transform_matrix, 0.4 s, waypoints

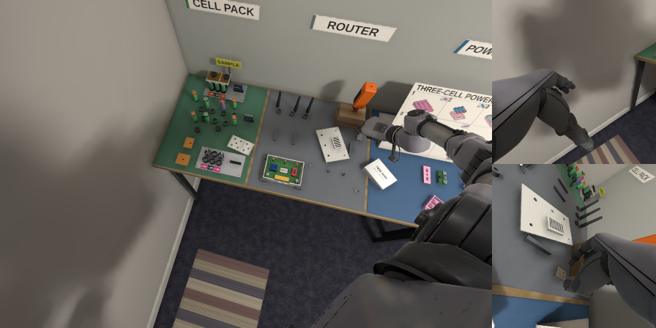R 234 -710 45, 19 -36 -91, 95 31 7, 17, tips 15 25 124, 22 69 125, 5 43 74, -11 40 66, -27 38 59. L 196 293 218, 22 -20 -96, -89 -45 -11, 96, tips 15 12 123, 26 -105 124, 5 -106 125, -16 -106 122, -40 -102 103. Base. Camera 202 -37 909, 27 -24 -93, -66 -75 0
right matrix: -0.256 0.949 0.186 0.234 0.879 0.308 -0.364 -0.710 -0.402 0.070 -0.913 0.045; gripper: 0.017; thumb: 0.015 0.025 0.124; index: 0.022 0.069 0.125; middle: 0.005 0.043 0.074; ring: -0.011 0.040 0.066; little: -0.027 0.038 0.059
left matrix: 0.406 -0.888 0.217 0.196 -0.871 -0.448 -0.200 0.293 0.275 -0.108 -0.955 0.218; gripper: 0.096; thumb: 0.015 0.012 0.123; index: 0.026 -0.105 0.124; middle: 0.005 -0.106 0.125; ring: -0.016 -0.106 0.122; little: -0.040 -0.102 0.103
base: 0.000 0.000 0.000

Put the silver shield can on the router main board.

right matrix: -0.254 0.948 0.191 0.234 0.881 0.308 -0.358 -0.708 -0.399 0.077 -0.914 0.017; index: 0.023 0.069 0.126; middle: 0.005 0.044 0.073
left matrix: 0.406 -0.888 0.217 0.195 -0.872 -0.448 -0.200 0.293 0.275 -0.108 -0.955 0.218
